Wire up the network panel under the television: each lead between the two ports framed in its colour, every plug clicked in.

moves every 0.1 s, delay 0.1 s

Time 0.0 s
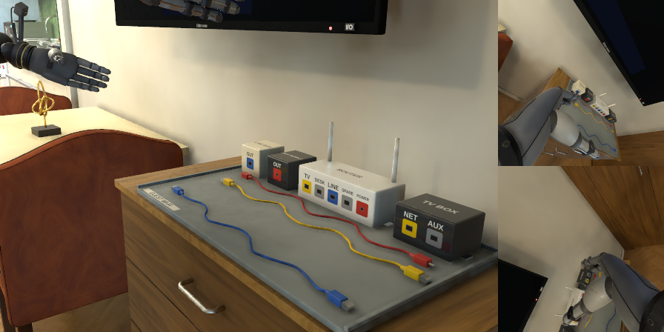C516 R485484413557524578575524438096t515488623i521606624m504606625r487607622l472604602e424457315 L406524535575513435440470425096t515512623i521394624m504394625r487393622l472396602e313572514

hold
B505500505
B518500517
B533501532
R506503505 L504503504 B545502543
B551502548
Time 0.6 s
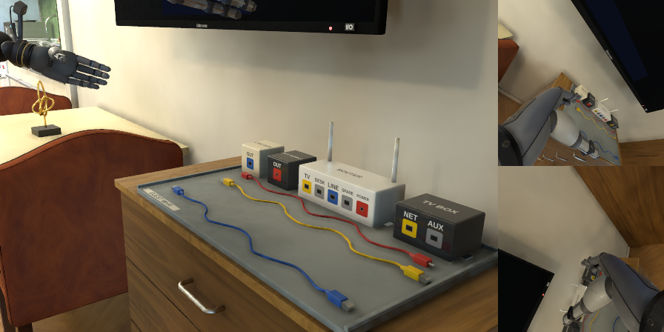C516 R492483426552523582579524443096t515488623i521606624m504606625r487607622l472604602e435457322 L405523542579513440445471421096t515512623i521394624m504394625r487393622l472396602e315572515

R502501504 B549502545
B540501537
B525501523
B509500509
R496497494 L498497496
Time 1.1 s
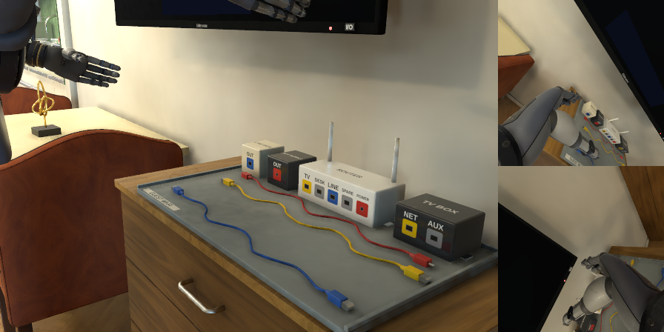C516 R509484458541524588586524454096t515488623i521606624m504606625r487607622l472604602e467457349 L407525562586513451456470415096t515512623i521394624m504394625r487393622l472396602e320572521

hold
hold
hold
hold
hold
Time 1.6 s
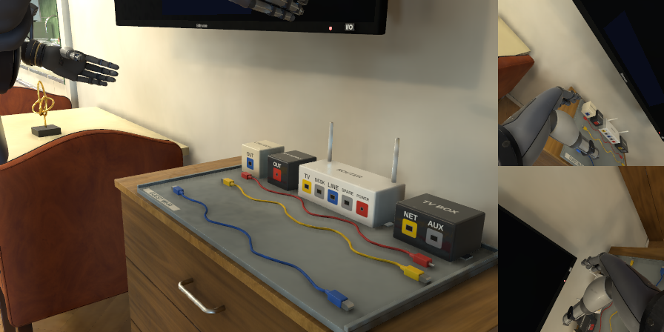C516 R508484456541524588586524454096t515488623i521606624m504606625r487607622l472604602e467457348 L407524561586513451456470415096t515512623i521394624m504394625r487393622l472396602e320572521

hold
hold
R501502499500500501500
R502506498501500504500
R503511496502500508500e498504495
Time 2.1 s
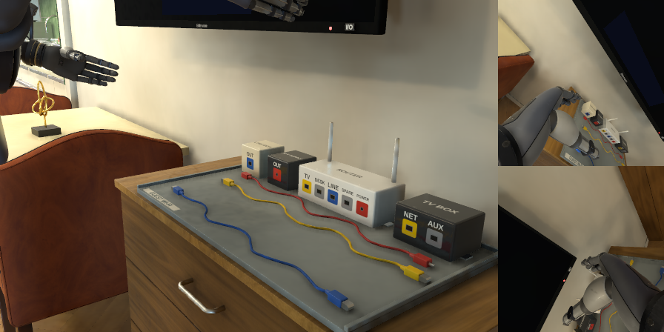C516 R508484456541524588585525454096t515488623i521606624m504606625r487607622l472604602e467457348 L406524561586513451456470415096t515512623i521394624m504394625r487393622l472396602e320572521

R504516493503501512500e497504493
R503520491504501515500e497507490
R502524490505501518500e497511487
R501526490508501521500e496513485
R499528492511501525500e496515484
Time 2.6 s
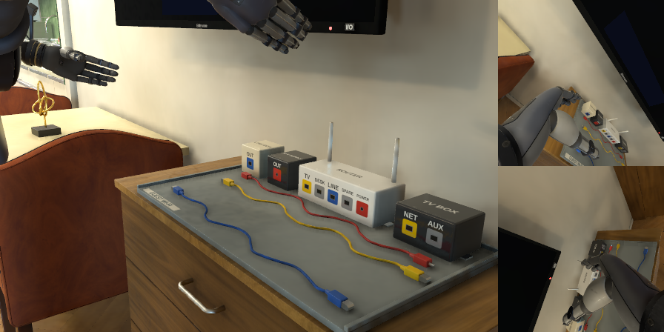C516 R509495452535526590574551456096t515488623i521606624m504606625r487607622l472604602e466461343 L406524561586513451456470415096t515512623i521394624m504394625r487393622l472396602e320572521

R496528494513500528500e497519484
R493526496516500530500e498523484
R491523499519501531500e499524485
R490519503522502533500e500525487
R490514506525503534500e500527487
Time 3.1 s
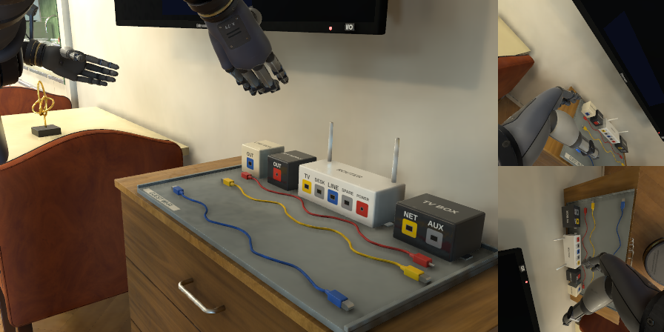C516 R505508450525512596534592480096t515488623i521606624m504606625r487607622l472604602e465472335 L406524561586513451456470415096t515512623i521394624m504394625r487393622l472396602e320572521

R493509508526504534500e502529490
R496504510527505534500e505531493
R500502510528507535500
R505502510528509535500
R510503509527510534500
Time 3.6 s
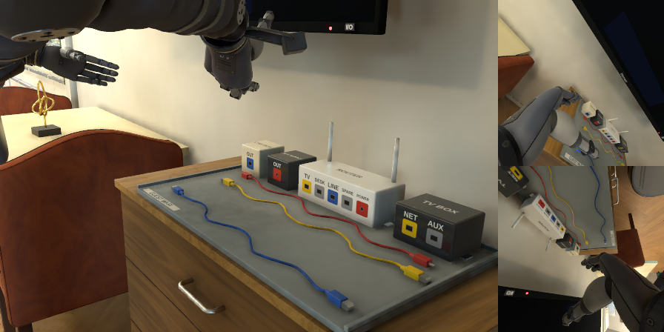C516 R504510455538480590472591532096t515488623i521606624m504606625r487607622l472604602e466488330 L406524561586513451456470415096t515512623i521394624m504394625r487393622l472396602e320572521

R513507509524511534500
R516511508521512533500
R518517508518513532500
R517522507515513530500
R515527507511513528500
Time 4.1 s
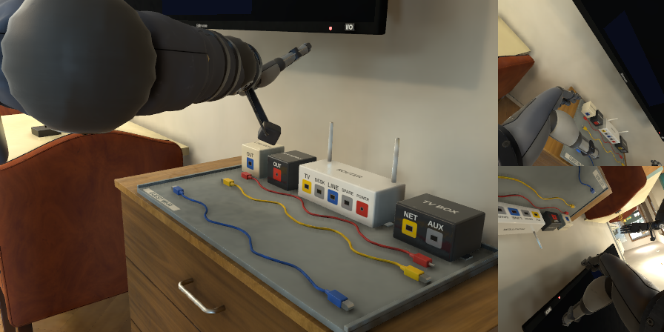C516 R514516458571479567443540572096t515488623i521606624m504606625r487607622l472604602e472503332 L406524561586513451456470415096t515512623i521394624m504394625r487393622l472396602e320572521

R513530506507513526500e512516512
R510532506504512523500e512510513
R507532505502510521500e510509512
R504532504501509519500e509508511
R503528503500508516500e508506510
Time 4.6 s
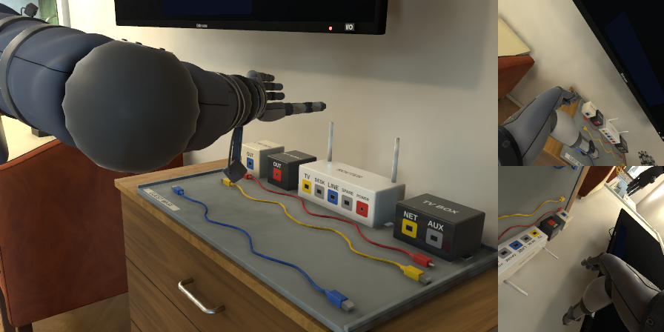C516 R521534461587508548451506587096t515488623i521606624m504606625r487607622l472604602e478512339 L406524561586513451456470415096t515512623i521394624m504394625r487393622l472396602e320572521

R501523502499507512500e507504509
R500519501498505509500
R499513500498503507500
R499507500
R499503500
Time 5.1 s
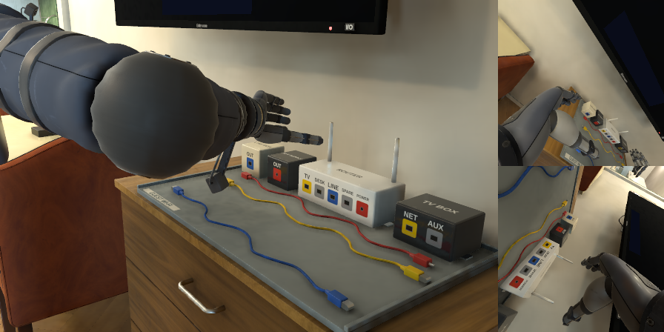C516 R521545461588526539460499592096t515488623i521606624m504606625r487607622l472604602e481514343 L406524561586513451456470415096t515512623i521394624m504394625r487393622l472396602e320572522

hold
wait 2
Li499500500m500507500r500502500
Li497500500m500533494r500520501l501508504
Li495500500m501555473r501551487l503537506
Li495500500m502549457r502561457l507561486
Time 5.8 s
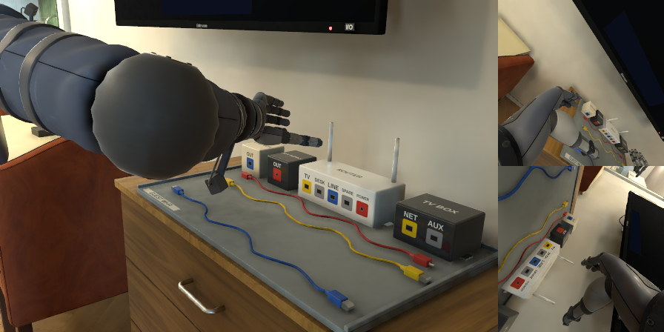C516 R521546461588526539460500592096t515488623i521606624m504606625r487607622l472604602e481514343 L406524561586513451456470415091t515512623i519394624m504418622r487407623l472402605e320572522

Lm502526462r502540448l506552460
Lr502514464l504525456
Lm500502493r501501488l500503472
Lm500501494r500500498l500500492
Lr500499496l500499496
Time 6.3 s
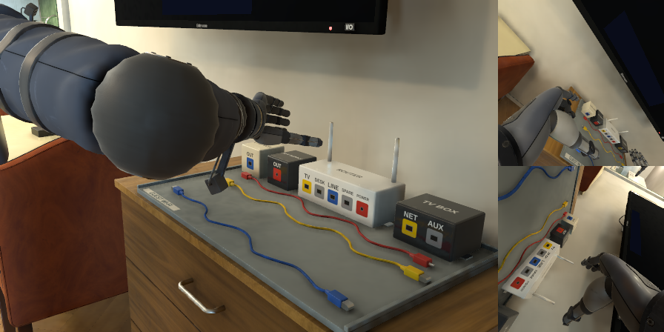C516 R521546461588526539460500592096t515488623i521606624m504606625r487607622l472604602e481514343 L406524561586513451456470415072t515512623i515395624m506456578r490460570l478461562e320572522

hold
Lr500500498l500500498
Lr500500499
Ri499500500m500490500r500497501
Ri497500500m500466493r500476499l501488505
Ri495500500m501446471r501442481l504457504
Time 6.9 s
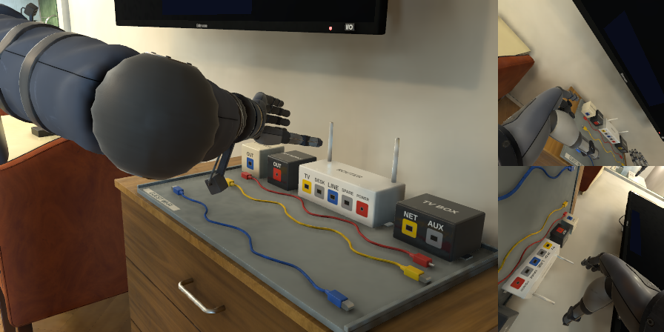C516 R521546461588526539460500592096t515488623i521606624m504604625r487606622l472604602e481514343 L406524561586513451456470415072t515512623i515395624m506457574r490460566l478461560e320572522

Ri495500500m502452457r502441455l507438480
Rm501475463r502464451l505452456
Rr501490469l502480458
Rm501498493l501498479
Rm501500495l500501493
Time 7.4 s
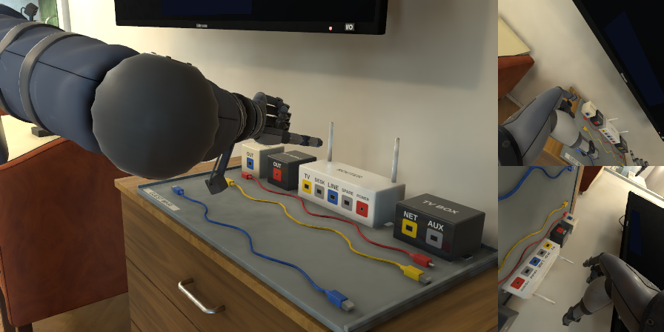C516 R521546461588526539460500592072t515488623i515605624m506544580r489539572l478538568e481514343 L406524561586513451456470415072t515512623i515395624m506457574r490460566l478461560e320572522

Rr501500498l500501497
Rr501500498l500501497
Rr500501496
R503501499500502501500t500508502i500486502 L505502498501501501500t500492502i500514502
R508503496500503502500t500512502i500483502 L514506495504501504500t500488502i500517502
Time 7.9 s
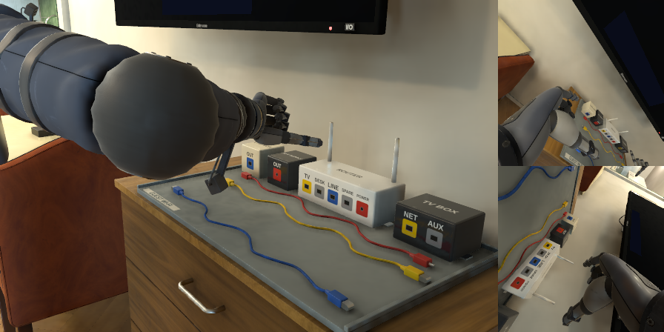C516 R521546461588526539460500592072t515488623i515605624m507544575r490539568l478539560e481514343 L406524561586513451456470415072t515512623i515395624m506457574r490460566l478461560e320572522

R513506492501505502500t500512501i500485501 L524511492507502507500t500488501i500515501
R518508489501507502500t500510500i500489500 L532514489509503509500t500490500i500511500
R520509488501509503500t500509500i500489500 L537516487511504511500t500491500i500511500
R522509487502509504500t500510500i500489500 L539518486512504512500t500490500i500511500
R522510487502509504500t500510500i500489500 L540518486513504512500t500490500i500511500
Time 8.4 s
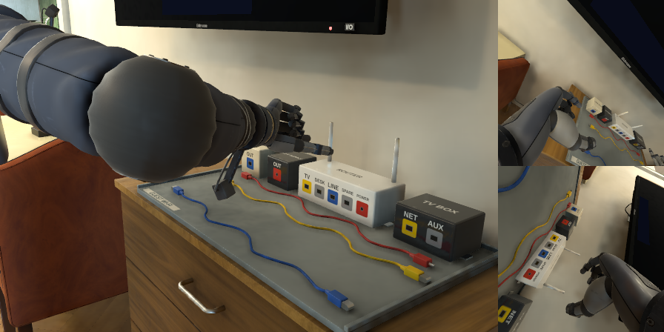C516 R528549456591529530470497595044t515504625i515582626m507544575r490540566l478539559e481515342 L420531555581531450455476414043t515496625i515418626m506457574r490460566l478461560e322569528

R521510487501510504500t500509500i500489500 L540518486513505513500t500491500i500511500e524490524
R520510488501510504500t500509500i500494500 L538518487513504513500t500491500i500506500e529491523
R520510489501510504500t500509500i500496500 L537517487513504513500t500491500i500504500
R519510490501510503500t500503499i500497499 L535517487513504513500t500497499i500503499
R518509490501510503500t501513497i502484496m500500498r500500499l501500499 L534516487513505512500t501487497i502516496m500500499r500500499l501499499
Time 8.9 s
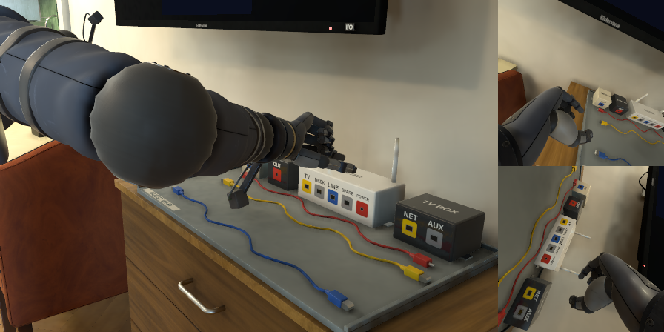C516 R540555449592536514488492599022t515519625i515569626m507544575r490540566l478539559e481516343 L440542548566560455452487413022t515481625i515431626m506457574r490460566l478461560e335563540

R517510490502510504500t500503500i500499500m499500500r500501500l501500500 L533516487513505512500t500497500i500501500m500499500r500501500l501500500
R517509490502509504500t499503501i499504501 L532516488513504513500t499497501i499496501r500501500
R516509490501509504500t499499501r500500501 L530516488513504513500t499501501m500500501
R515509492501510504500 L529516488512505512500
R514509493501510503500 L528515489512505512500r500499500
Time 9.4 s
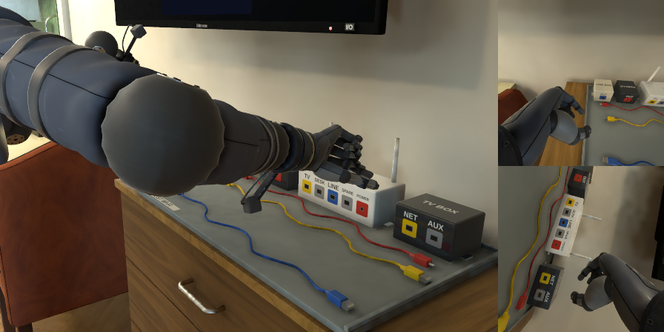C516 R549560442591542498507489599015t515525625i515566625m506544575r490540566l479539559e482519345 L457552541545583468447497416015t515475625i515433625m506456574r490460566l479461560e357559545

R514509493501510503500i500501500 L526515490513504513500
R513509493502510504500 L525514490513504513500
R512509493502510504500e505502508 L524514490513505512500
R512509493501509504500 L522514491513505512500
R511508495501509503500 L520514492513504512500
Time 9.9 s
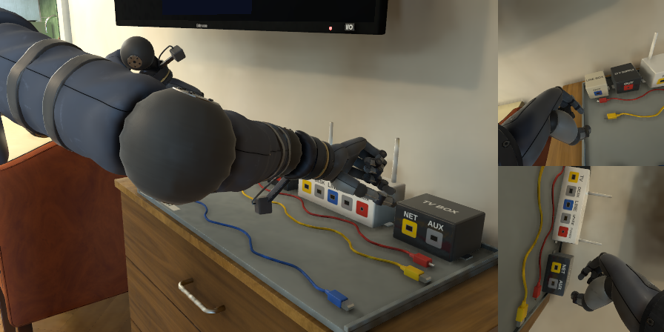C516 R556566437586548483526487596015t515526624i515567625m506544575r490540567l479539559e485522349 L471561536522597488439504421015t515474624i515433625m506457574r490460566l479461560e377554544

R510508495501510503500 L519513492513504512500
R509508496502510504500 L518513492512504512500
R509508496502510504500 L517513492512505513500
R508508496501509504500 L515513493513505513500
R507508497501509504500 L514513494513505512500
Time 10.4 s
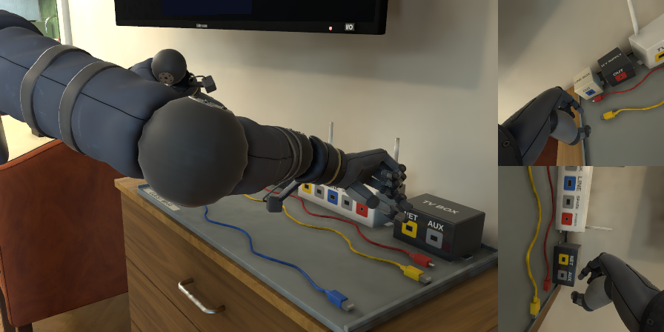C516 R562571434578555469544487589015t515526624i515567625m506544575r490540567l479539559e487525354 L480568532499599511431507428015t515474624i515432625m506457574r490460566l479461560e393549539

R507508497501510503500 L512512494513504512500
R506508498501510503500 L511512494513504512500
R505508499502509504500 L510512495512505512500
R505507499502510504500 L508512496512505512500
R504507499501510504500 L506511496513505512500e517491487
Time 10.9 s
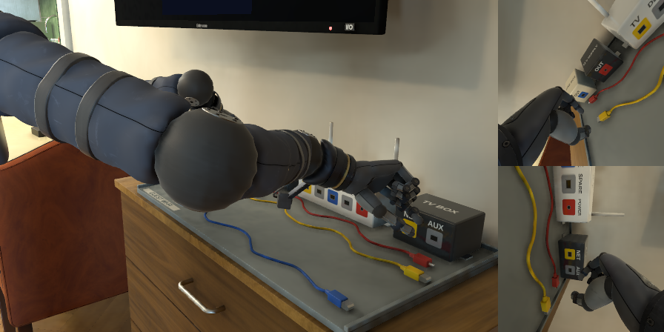C516 R565576432567561458560489579015t515526624i515567625m506544575r490540567l479539559e489528360 L486575530479591536423507436015t515474624i515432625m506457574r490460566l479461560e405544531

R502507499501509503500 L504510497512504512500
R501507500501508503500 L503508498510503510500
R501505500501506502500 L502507497508503508500
R501503500501504501500 L501504498506503506500e507494495
R500502500500503501500 L500503500504502503500e505493499
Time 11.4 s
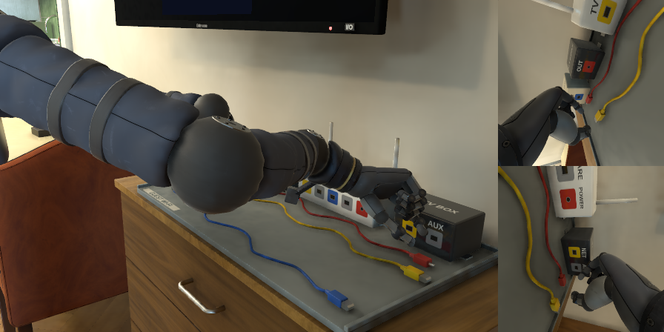C516 R566579431556566450572491568015t515526624i515567625m506544575r490540567l479539559e491531367 L488580529465575556418504443015t515474624i515432625m506457574r490460566l479461560e412541524

L500501500502501501500
L500501500e502496501
R500500500
hold
hold
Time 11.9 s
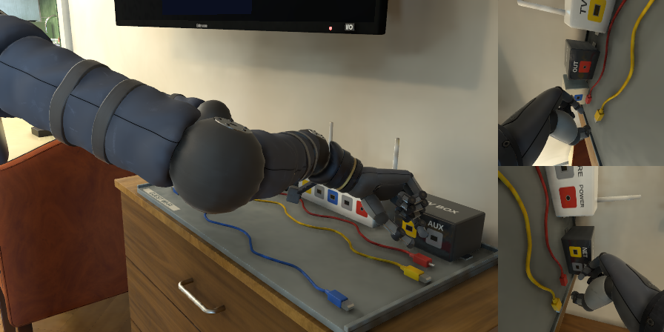C516 R566580431554566448574491566015t515526624i515567625m506544575r490540567l479539559e491532368 L488580529464572560417504445015t515474624i515432625m506457574r490460566l479461560e413538524

hold
L502507499e503497498
L504514498500499501500e505496494
L504516498e505500492
L502516499t500499500i500501500e501504494
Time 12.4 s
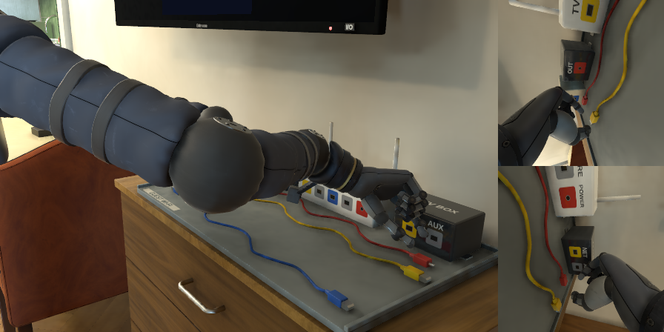C516 R566580431554566448574491566015t515526624i515567625m506544575r490540567l479539559e491532368 L489584528463571559417503444015t515474624i515432625m506457574r490460566l479461560e415537523

L500513500t501493498i501507498m500500499r500500499l500500499
L499509501500500499500t500497500i500504500m500499500r499500500l500499500
L500505500t500497500i500503500m500499500
L500502500i500502501m500500501
L500501500t500497500i500504500
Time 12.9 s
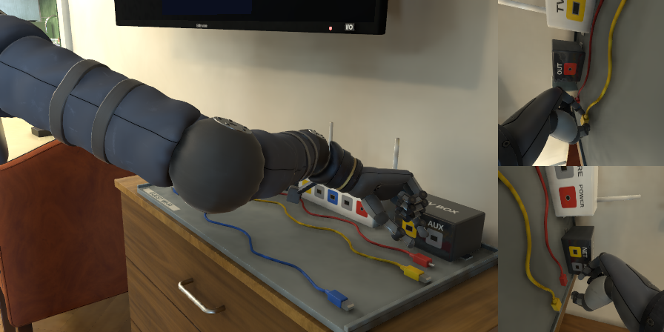C516 R566580431554566448574491566015t515526624i515567625m506544575r490540567l479539559e491532368 L489589528463572559417504444009t515470624i515437625m506456574r489460566l479460560e415539520

Lt500496500i500504500r501500500l500501500
Lt501496500i501505500
Lt501495500i501505500
L499500500t502492498i501508497m500500499
L496497497t503481493i503518492m500500497r500500497l501499498
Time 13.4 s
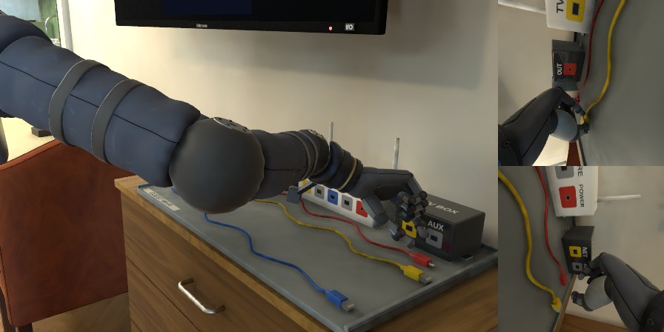C516 R566580431554566448574491566015t515526624i515567625m506544575r490540567l479539559e491532368 L489589528463572559417504444004t514468625i516441626m506456575r490460566l479461560e415539520

L492493493t504474489i505525488
L489495490t502482493i503517493m500500497r500500497l501500497
L487500488t501488496i502512495m500500497r500500497l501500497
L491504491m500500497
L496505495t501491497i501509497l500500499
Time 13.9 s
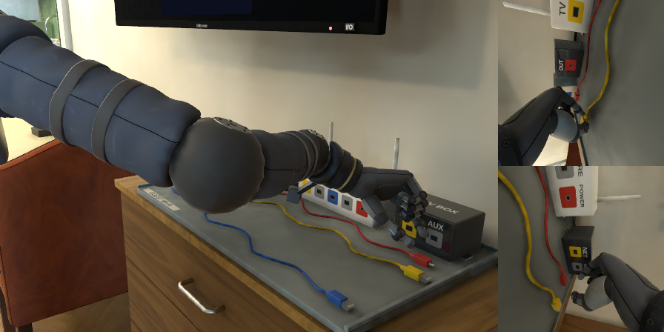C516 R566580431554566448574491566015t515526624i515567625m506544575r490540567l479539559e491532368 L484588524464572559417504444003t514467624i516442625m506456570r491460562l480461556e413541522

L498503498t500497499i500503499m500500501r500500501l500500501
Lt500501500i500499500m500500502
Lt500502500i500498500
Lt500503500i499497500
Lt500503500i499497500
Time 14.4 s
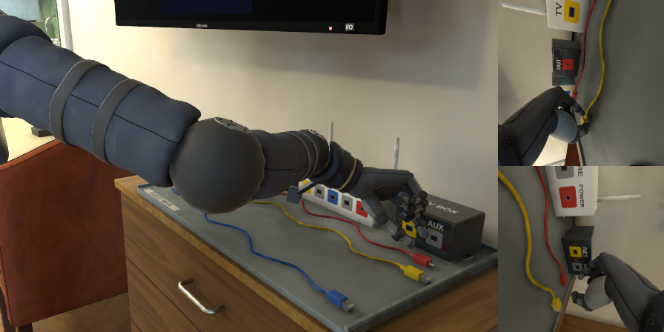C516 R566580431554566448574491566015t515526624i515567625m506544575r490540567l479539559e491532368 L483589523463572559417504444006t514469624i516440625m506456571r491460562l479461556e413542522

Li499497500r500500501
Li500497500m500500501r500500502l500500502
L500499501t501503500i500495500m500500502
L502492502r499500502
L504485503500501500500r499500502l500500502
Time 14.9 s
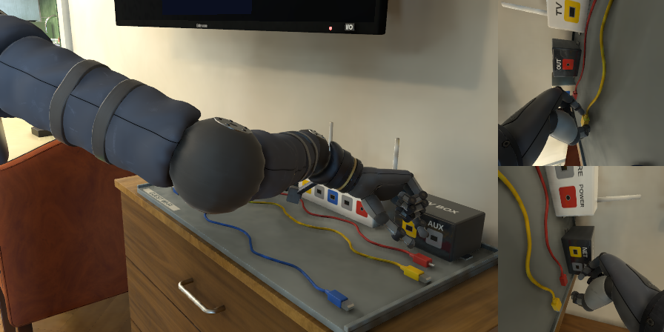C516 R566580431554566448574491566015t515526624i515567625m506544575r490540567l479539559e491532368 L483589523463572559417504444013t515473624i515435625m507456573r491460564l479461558e413542522

L507483506500508501500m500501501
L510485509499514502500i500499500r500500501
L513488511499517502500e493487519
L514490513499518502500e492487519
L515492514499518501500e491489518
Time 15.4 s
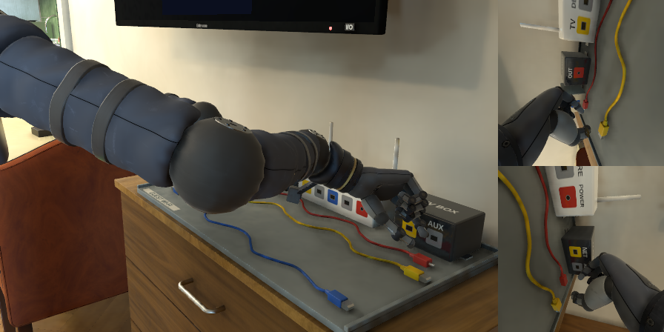C516 R566580431554566448574491566015t515526624i515567625m506544575r490540567l479539559e491532368 L489581528474571565407501463014t515474624i516433625m507457574r490460566l479461560e411537528

L515495513499518501500
L514496513500518502500
L512498512499517502500
L508499509499515501500
L505500505499513501500
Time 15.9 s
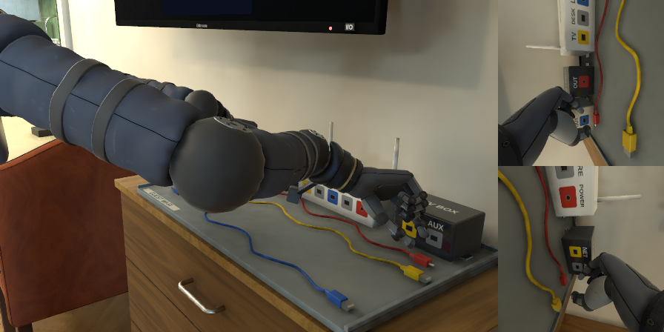C516 R566580431554566448574491566015t515526624i515567625m506544575r490540567l479539559e491531368 L498579534494572570400497494015t515474624i516432625m507457574r490460566l479461560e407532537

L502501503500510501500
L501501501500507500500
L500501500499504500500
L499501500499502500500
L499500501500501500500
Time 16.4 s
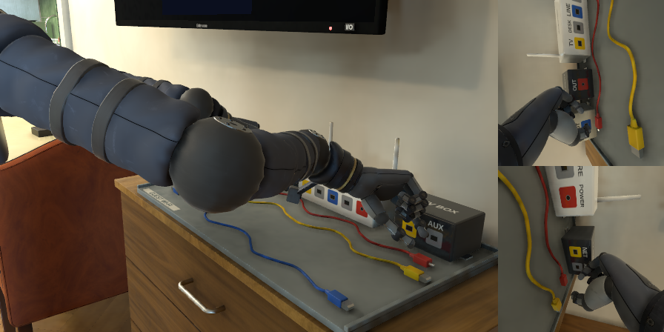C516 R566580431554566448574491566015t515526624i515567625m506544575r490540567l479539559e491531368 L499579535503572569400496509015t515474624i516432625m507457574r490460566l479461560e403531541

hold
hold
hold
L503505502503504500500
L505510504505509499500
L504513504506512499500
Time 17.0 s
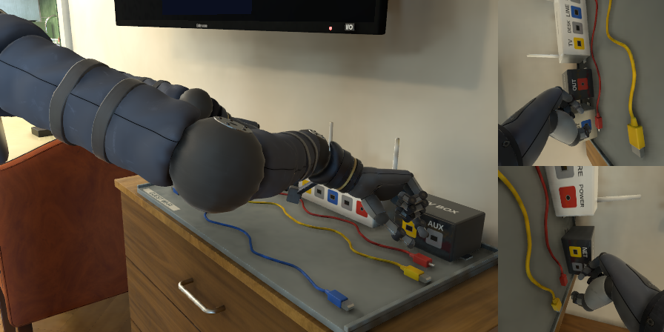C516 R566580431554566448574491566015t515526624i515567625m506544575r490540567l479539559e491531368 L500580536506571571401496512015t515474624i516432625m507457574r490460566l479461560e403531541

L503514503507512499500
L502515502505507499500e497503501
L501516501
L501511500
L499507499
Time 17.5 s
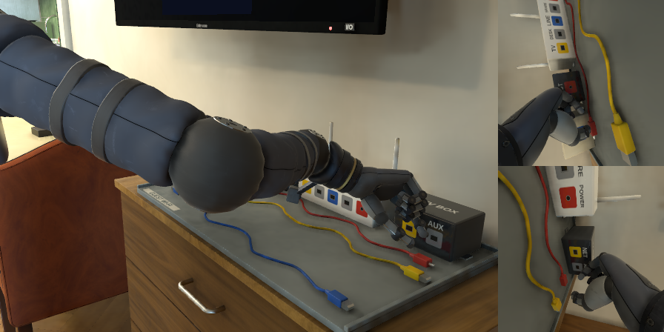C516 R566580431554566448574491566015t515526624i515567625m506544575r490540567l479539559e491532368 L502587537518564575404496526015t515474624i516432625m507457574r490460566l479461560e401534542

L498505498499498501500t502499501
L497503495499495503500
L495499488499492504500
L492498481499491505500
L490498479499491505500
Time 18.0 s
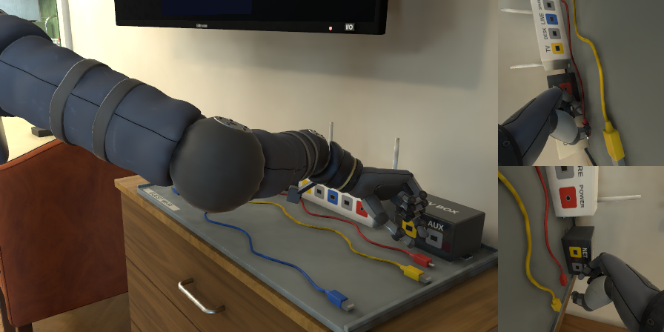C516 R566580432554566448574491566015t515526624i515567625m506544575r490540567l479539559e491531368 L500589535510565575402493519015t515474625i515432625m507457574r490460566l479461560e403535539

L490499480499491505500
L493499485499493503500
L495499491500495501500
L497494497499493498500
L498489502498490495500
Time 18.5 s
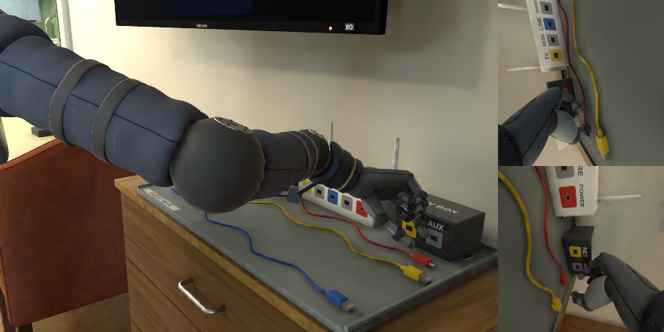C516 R566580431554566448574491566015t515526624i515567625m506544575r490540567l479539559e491531368 L495589526496566575401487506014t515474625i515432625m507457574r490460566l479461560e407536534

L498488506498488493500e503497499
L498490509499487493500
L498491512499488493500
L498492513499490494500
L497494512499492495500
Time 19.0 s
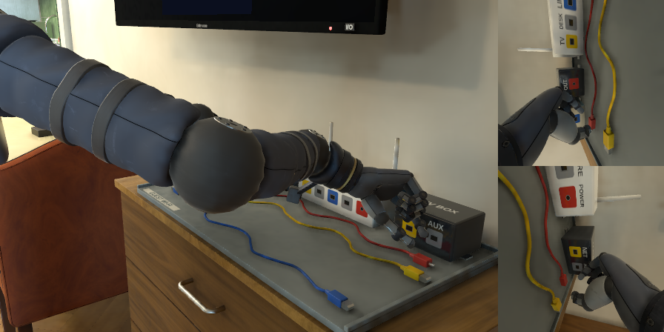C516 R566580431554566448574491566015t515526624i515567625m506544575r490540567l479539559e491531368 L494583529488570571401498485014t515474625i515432625m507457574r490460566l479461560e408536534

L498496510499494496500
L499498507500496498500
L499499504
hold
hold
